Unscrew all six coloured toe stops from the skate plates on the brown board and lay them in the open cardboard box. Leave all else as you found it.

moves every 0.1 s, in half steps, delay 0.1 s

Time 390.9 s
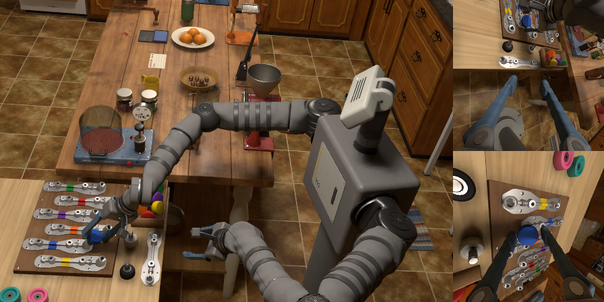C541 R428835523442582500422445469056e510760590 L505809500448570548527460588053e570736396

R500500500520472500500
R500500500542442500500
R498498500562410501500e498482498
R498498500578388501500e498478498
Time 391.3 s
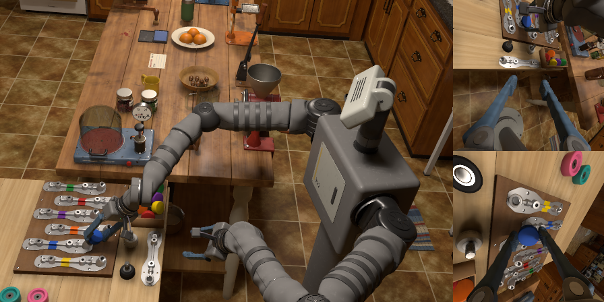C541 R429835523443582500428450452046e510759590 L505809500448570548527460588053e570736396

R498498500584380501500e498476496
R498498500586376502500e498478496
R498498500586376502500e498480496
R498498500586376502500e498480496
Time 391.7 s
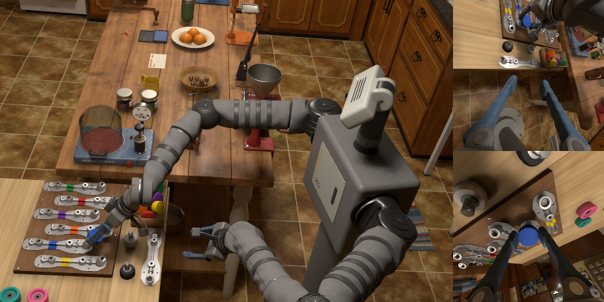C541 R429835523442582500480485403046e510756589 L505809500448570548527460588053e570736396

R498498500586376502500e498480496
R498498500586376502500e498480496
R498496500586376502500
R498496500586374502500
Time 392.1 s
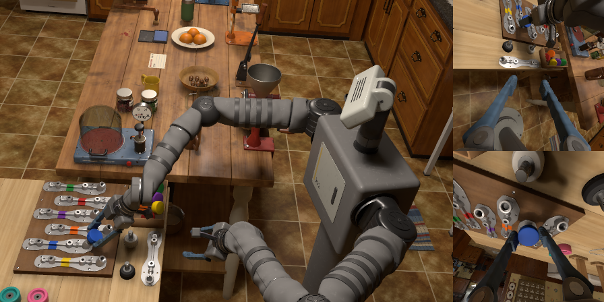C541 R429835523442582499548533419046e510752589 L505809500448570548527460588053e570736396

R500496500586374502500
R500496500586376502500e499480494
R500496500586376502500
R500494500586376502500
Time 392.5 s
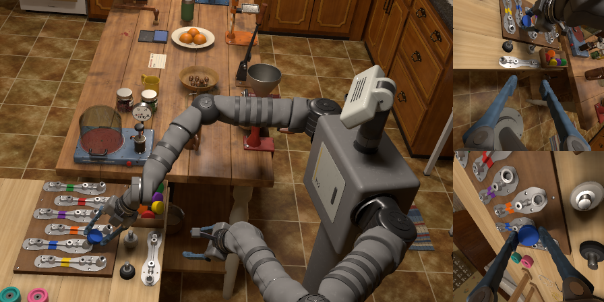C541 R429835523443582499582557494046e510750588 L505809500448570548527460588053e570736396

R500494500586376502500
R500494500586376502500
R502494500586376502500e501482490
R502494500586376502500e501480490
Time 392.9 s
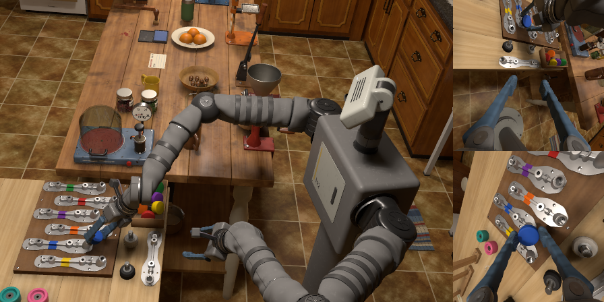C541 R429835523443582499556540573046e509748587 L505809500448570548527460588053e570736396

R502492500586376502500e501480490
R502492500586376502500e501484492
R502492500586376504500e501484494
R502492500586376504500
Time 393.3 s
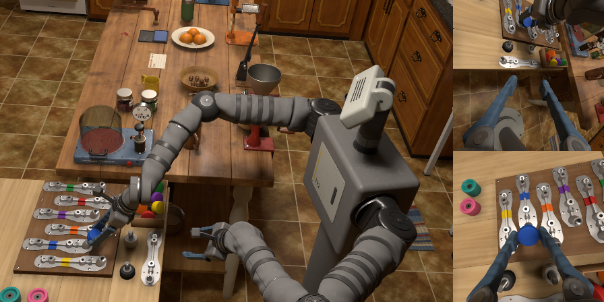C541 R429835523444583499489493599046e509745585 L505809500448570548527460588053e570736396

R502492500586376502500
R502492500586376502500
R502492500580384501500
R502492500558416501500
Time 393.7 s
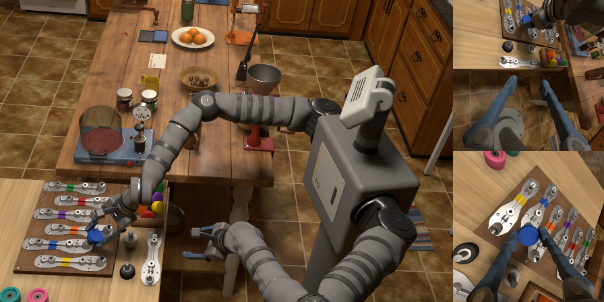C541 R429835523443582500430452553046e510744584 L505809500448570548527460588053e570736396

hold
hold
hold
hold
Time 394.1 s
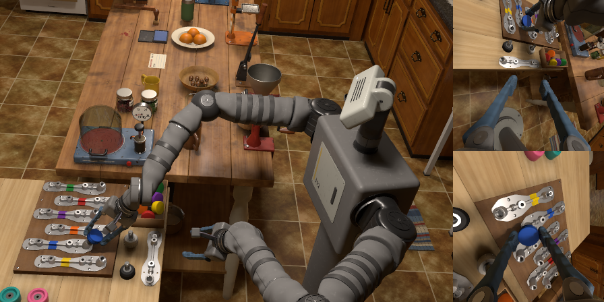C541 R429835523443582500418443512046e510744584 L505809500448570548527460588053e570736396

hold
R502492500498502500510
R502492500492510501500e500490498
R502492500468546501500e500492500
R502494500442582499500e500498502
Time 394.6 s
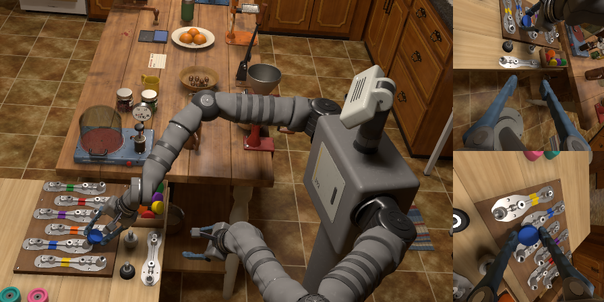C541 R429835523443582500419444516046e510744584 L505809500448570548527460588053e570736396

R502494500422610499500e499504506
R502498500416622499500e499506508
R502508500414624498500e499512506
R500506500412626498500e499514506
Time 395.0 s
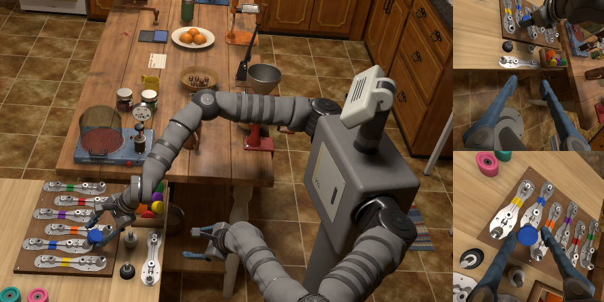C541 R429834523443582500450466579056e510744584 L505809500448570548527460588053e570736396

R500504500412626498500e499512508
R500504500412626498500
R500502500412626498500
R500502500414626498500
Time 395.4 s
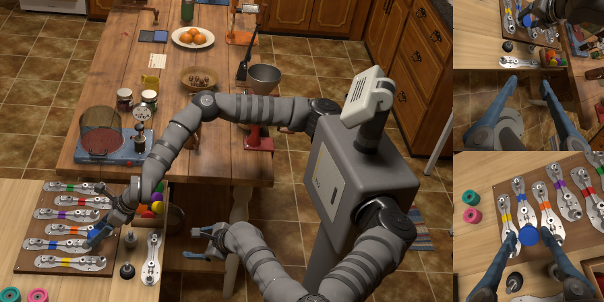C541 R429834523443582499519515597056e509746586 L505809500448570548527460588053e570736396

R500502500414626498500e499512506
R498502500414626500500e500510504
R498500500412626500500e499510506
R500500500412626500500e501514508
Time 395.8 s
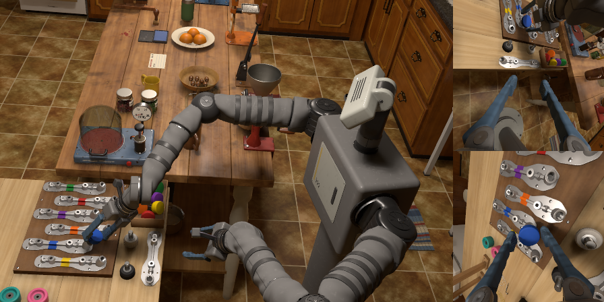C541 R428834523443582499574552542056e509748587 L505809500448570548527460588053e570736396

R500502500412626498500e501516508
R500502500412626498500e501516508
R500500500412626498500e501516506
R500500500412626500500e501516506
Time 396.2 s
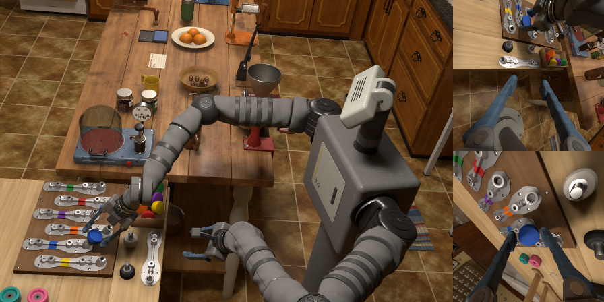C541 R428835523443582499573551455056e510751588 L505809500448570548527460588053e570736396

R500500500412624500500e501518506
R500500500412624500500e501518506
R500500500412626498500e501518506
R500500500412626498500e502518504
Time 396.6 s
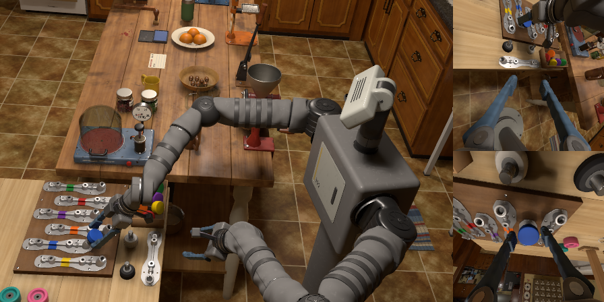C541 R428835523442581499517511402056e510753589 L505809500448570548527460588053e570736396

R500502502412626498500e502520504
R500500502412626500500e502520504
R500500500412626500500e502520504
R500500500418618499500
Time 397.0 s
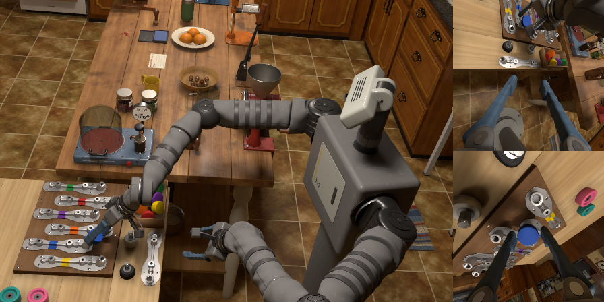C541 R428835523442582500448463423056e510757590 L505809500448570548527460588053e570736396

R500500500440584499500
R500500500
R500500500488516501500
hold
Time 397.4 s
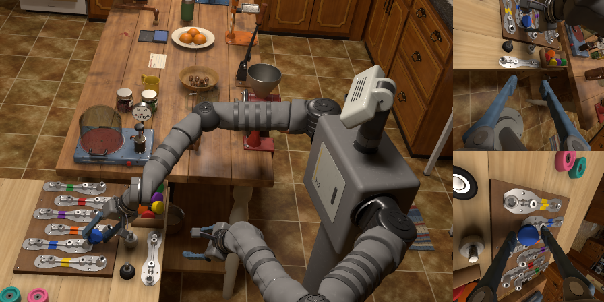C541 R428835523443582500422446468056e510759590 L505809500448570548527460588053e570736396

hold
hold
R500500500502498500481
R500500500504494500500
R500500500510486499500
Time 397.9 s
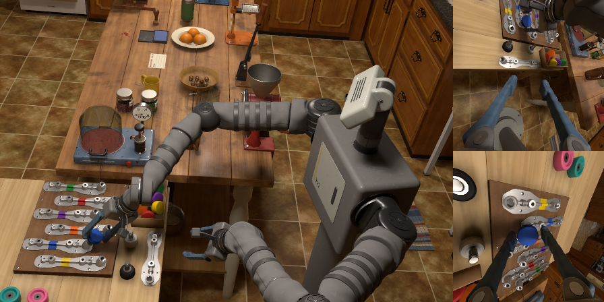C541 R428835523442582500422445469056e510759591 L505809500448570548527460588053e570736396

R500500500520472500500
R500500500542442500500
R498498500562410501500e498482496
R498498498578388503500e498478496
